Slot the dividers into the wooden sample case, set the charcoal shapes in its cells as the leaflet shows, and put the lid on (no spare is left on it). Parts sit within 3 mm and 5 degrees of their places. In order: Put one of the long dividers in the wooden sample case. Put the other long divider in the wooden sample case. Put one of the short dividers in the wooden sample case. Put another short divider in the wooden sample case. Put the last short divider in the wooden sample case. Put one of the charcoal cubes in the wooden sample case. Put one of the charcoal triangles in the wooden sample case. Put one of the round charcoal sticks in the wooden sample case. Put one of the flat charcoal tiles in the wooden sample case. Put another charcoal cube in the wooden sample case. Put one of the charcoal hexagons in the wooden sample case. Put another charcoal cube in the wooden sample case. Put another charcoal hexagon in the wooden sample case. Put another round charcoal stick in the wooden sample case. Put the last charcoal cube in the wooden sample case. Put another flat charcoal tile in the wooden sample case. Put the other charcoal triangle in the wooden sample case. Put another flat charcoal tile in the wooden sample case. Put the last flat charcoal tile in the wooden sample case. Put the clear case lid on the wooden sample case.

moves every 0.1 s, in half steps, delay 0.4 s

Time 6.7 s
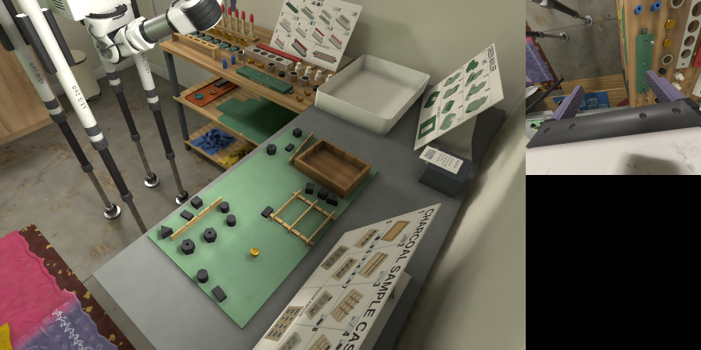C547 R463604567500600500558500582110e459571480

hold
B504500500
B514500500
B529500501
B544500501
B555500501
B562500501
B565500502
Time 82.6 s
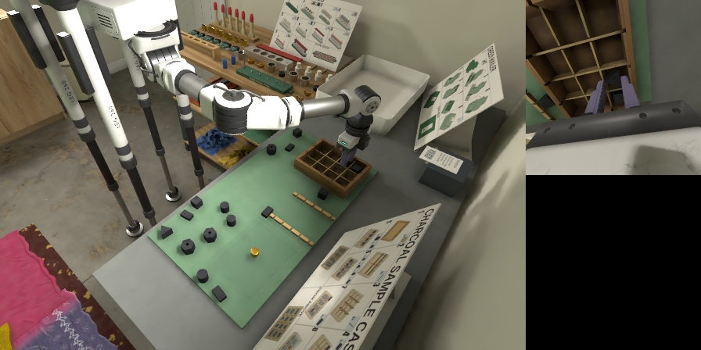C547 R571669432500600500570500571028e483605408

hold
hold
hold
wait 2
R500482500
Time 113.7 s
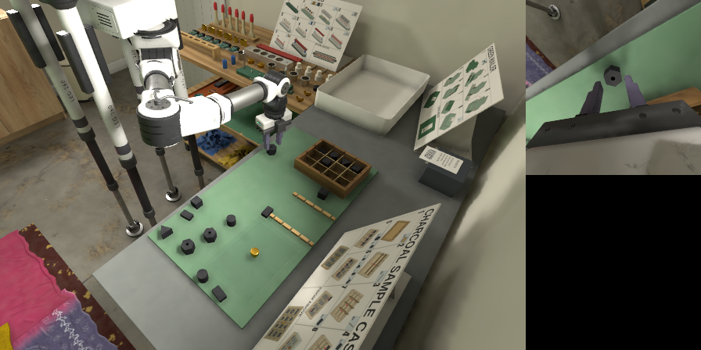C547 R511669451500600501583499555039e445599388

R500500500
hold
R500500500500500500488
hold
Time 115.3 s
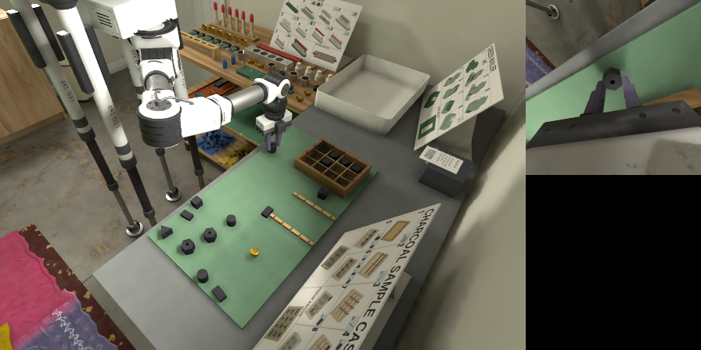C547 R511668451500600501583499555030e445599388

R597482474500522500500
R603496471500524498500
R600506470500522500500
R587516473498520500500
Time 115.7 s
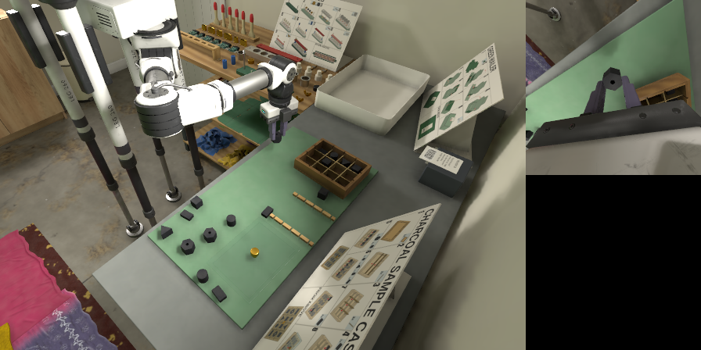C547 R516656449500600500586500551030e448593389

R573524480499516498500
R551528485499512498500
R531528491500508498500
R514518495
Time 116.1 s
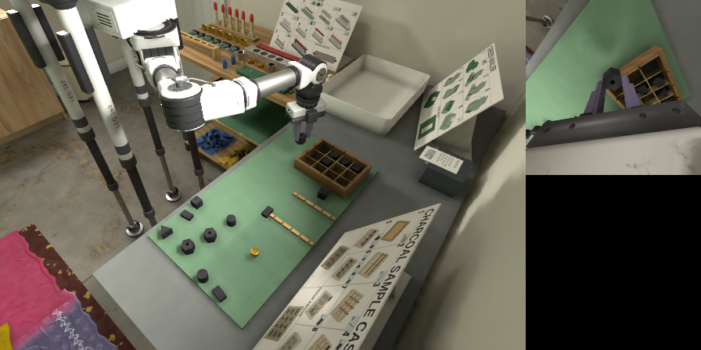C547 R536654443500600501593500537030e460592394

hold
hold
hold
R500516500
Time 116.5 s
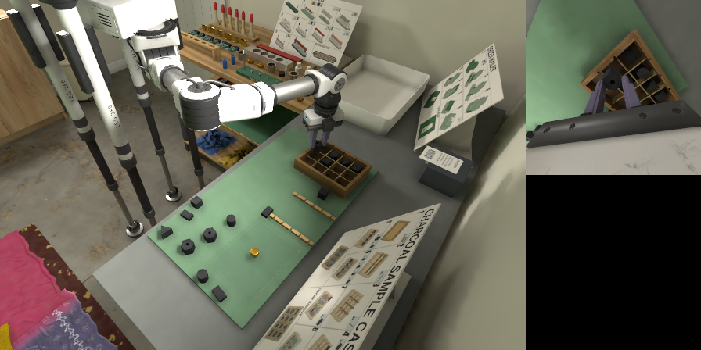C547 R548659440500600501596500528030e467595397

R500532500
R498540500
R498538500
R498532500e500524498
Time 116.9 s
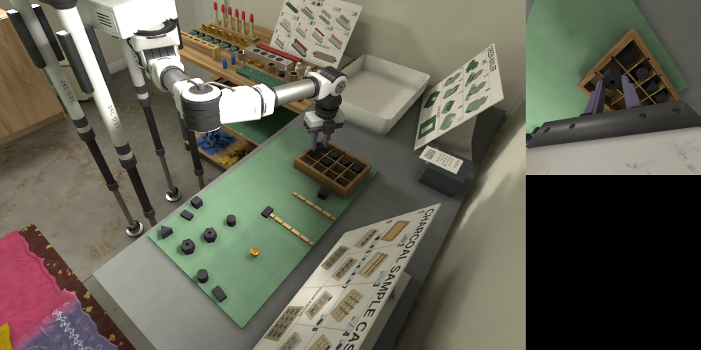C547 R548660440500600501596500528030e467596397

R500524500
R500512500
R500504500
hold
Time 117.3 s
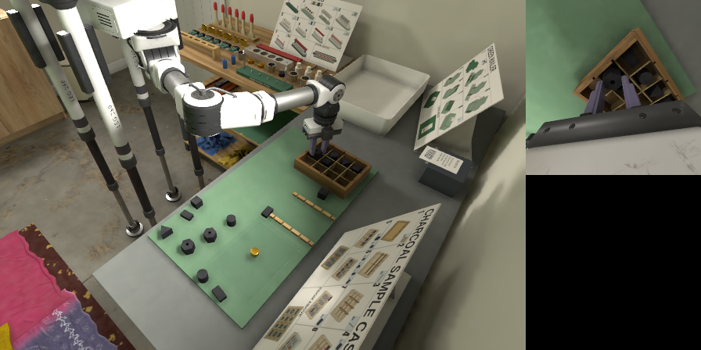C547 R548667440500600501596500528030e468599397

hold
R500500500500500500503
hold
hold
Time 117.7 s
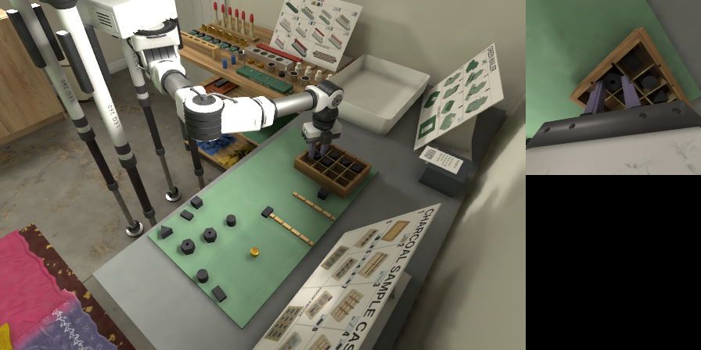C547 R548670440500600501596499528030e468602397

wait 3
R500484500
R500466498500502500500
R502456484500514500500
R502458467500528500500
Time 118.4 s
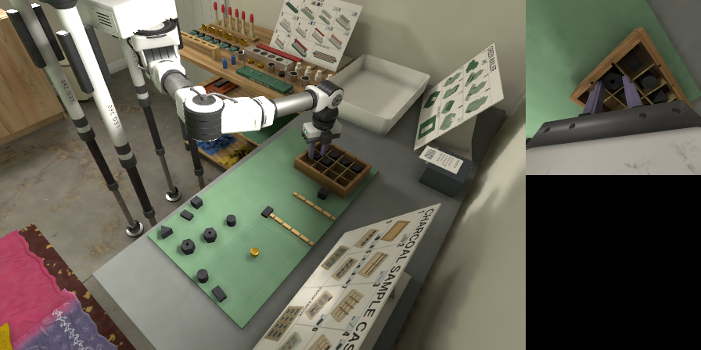C547 R548670440500600501596499528033e468602397

R501468453500536500500
R500478447500538502500
R502486441500538502500
R502492439500538500500
